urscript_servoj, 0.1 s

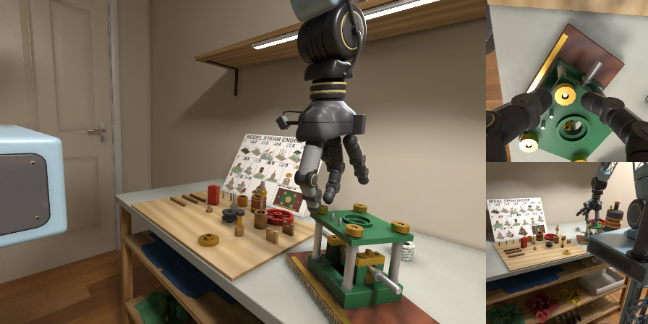R joints 24 23 6 127 -3 25 -14, 559 -169 974, 9 -1 -100, 100 -5 9, 31, tips 0 -29 176, 30 125 157, 0 26 178, -30 125 156. Torso joints 547. Camera 132 -349 1096, 73 66 -15, 68 -74 5
servoj([0.4242, 0.4086, 0.0999, 2.2149, -0.0471, 0.4369, -0.2418])
rq_move(203)
set_thumb([0.000, -0.029, 0.176])
set_index([0.030, 0.125, 0.157])
set_middle([0.000, 0.026, 0.178])
set_ring([-0.030, 0.125, 0.156])
set_torso([0.547])

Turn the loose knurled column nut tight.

servoj([0.4527, 0.4238, 0.1255, 2.2187, -0.0503, 0.4162, -0.3083])
rq_move(204)
set_index([0.030, 0.125, 0.156])
set_middle([0.000, 0.025, 0.178])
